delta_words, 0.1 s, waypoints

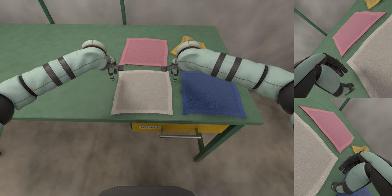R 123 459 466, 0 100 -1, 1 1 100, 31, tips 13 17 104, 18 61 105, 3 61 105. L -152 459 471, 0 100 -1, -1 -1 -100, 27, tips 13 -19 104, 18 -58 105, 3 -59 105. Base. Head 0 45. Camera 1341, 0 80 60, 100 0 0

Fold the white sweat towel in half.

R left 18 down 9 away 36 tipaway 1 ccw 1 close 5t500504499i500496500m500498500 L right 14 down 9 away 36 tipaway 1 ccw 1 open 1t500499500i500499500m500500500 B500500500 E500501
